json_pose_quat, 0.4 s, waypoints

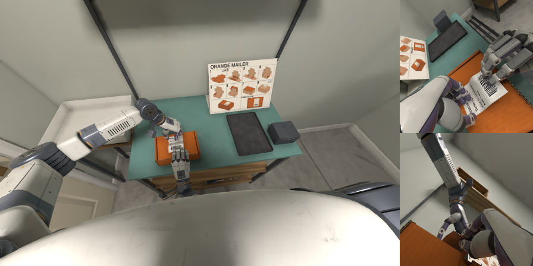R 411 62 956, 99 3 -11, 11 0 99, 0, tips 15 40 124, 21 50 126, 3 51 126, -12 49 121, -27 49 109. L 491 81 944, -1 21 -98, -4 98 21, 25, tips 15 -26 125, 21 -66 125, 4 -67 126, -12 -67 121, -27 -69 109. Base. Head -9 57. Camera 119 -10 1542, 53 -8 -84, -15 -99 0
{"right": {"position": [0.411, 0.062, 0.956], "rotation": [0.465, 0.521, 0.532, 0.479], "gripper": 0.000, "thumb": [0.015, 0.040, 0.124], "index": [0.021, 0.050, 0.126], "middle": [0.003, 0.051, 0.126], "ring": [-0.012, 0.049, 0.121], "little": [-0.027, 0.049, 0.109]}, "left": {"position": [0.491, 0.081, 0.944], "rotation": [0.002, 0.019, -0.994, -0.107], "gripper": 0.025, "thumb": [0.015, -0.026, 0.125], "index": [0.021, -0.066, 0.125], "middle": [0.004, -0.067, 0.126], "ring": [-0.012, -0.067, 0.121], "little": [-0.027, -0.069, 0.109]}, "base": [0.000, 0.000, 0.000], "head": [-0.151, 1.001]}

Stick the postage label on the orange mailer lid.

{"right": {"position": [0.413, 0.062, 0.955], "rotation": [0.463, 0.516, 0.535, 0.483], "thumb": [0.018, 0.055, 0.119], "index": [0.020, 0.043, 0.123], "middle": [0.004, 0.048, 0.124], "ring": [-0.013, 0.049, 0.121], "little": [-0.028, 0.050, 0.109]}, "left": {"position": [0.491, 0.081, 0.929], "rotation": [0.002, 0.018, -0.995, -0.102], "gripper": 0.027, "index": [0.021, -0.067, 0.125], "ring": [-0.012, -0.068, 0.121]}, "base": [0.000, -0.001, 0.000], "head": [-0.150, 1.000]}
